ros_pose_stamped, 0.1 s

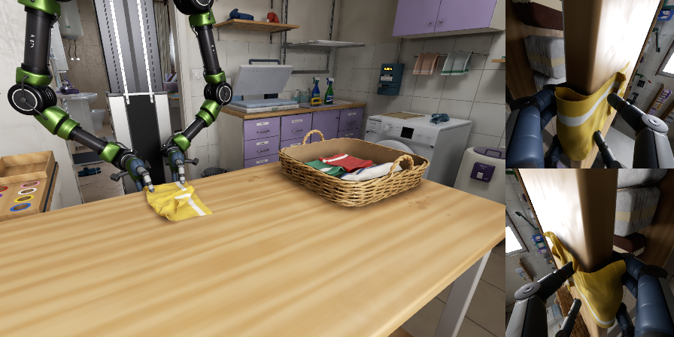R 347 -73 871, 83 19 -52, -53 0 -85, 43, tips 0 -27 144, 12 32 147, -12 34 147. L 346 30 873, 84 -15 -52, 53 1 85, 53, tips 0 34 146, 12 -35 147, -12 -37 147. Base. Camera 1187 -195 1263, -79 49 -36, 53 85 0
right_pose: {position: {x: 0.3471, y: -0.0727, z: 0.8712}, orientation: {x: -0.648, y: 0.584, z: -0.283, w: 0.400}}
right_gripper: {position: 0.0427}
right_thumb: {thumb_x: 0.0000, thumb_y: -0.0267, thumb_z: 0.1438}
right_index: {index_x: 0.0115, index_y: 0.0321, index_z: 0.1466}
right_middle: {middle_x: -0.0115, middle_y: 0.0342, middle_z: 0.1469}
left_pose: {position: {x: 0.3464, y: 0.0298, z: 0.8729}, orientation: {x: 0.641, y: 0.591, z: 0.293, w: 0.391}}
left_gripper: {position: 0.0531}
left_thumb: {thumb_x: 0.0000, thumb_y: 0.0343, thumb_z: 0.1455}
left_index: {index_x: 0.0115, index_y: -0.0349, index_z: 0.1468}
left_middle: {middle_x: -0.0115, middle_y: -0.0368, middle_z: 0.1470}
base: {forward: 0.0000, left: 0.0000, turn_left: 0.000}

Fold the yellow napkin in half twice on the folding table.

right_pose: {position: {x: 0.3335, y: -0.0717, z: 0.8716}, orientation: {x: -0.648, y: 0.583, z: -0.283, w: 0.400}}
right_gripper: {position: 0.0242}
right_thumb: {thumb_x: 0.0000, thumb_y: -0.0177, thumb_z: 0.1418}
right_index: {index_x: 0.0115, index_y: 0.0191, index_z: 0.1436}
right_middle: {middle_x: -0.0115, middle_y: 0.0192, middle_z: 0.1439}
left_pose: {position: {x: 0.3321, y: 0.0299, z: 0.8722}, orientation: {x: 0.641, y: 0.591, z: 0.293, w: 0.392}}
left_gripper: {position: 0.0416}
left_thumb: {thumb_x: 0.0000, thumb_y: 0.0263, thumb_z: 0.1445}
left_index: {index_x: 0.0115, index_y: -0.0269, index_z: 0.1458}
left_middle: {middle_x: -0.0115, middle_y: -0.0278, middle_z: 0.1460}
base: {forward: 0.0001, left: 0.0000, turn_left: 0.000}
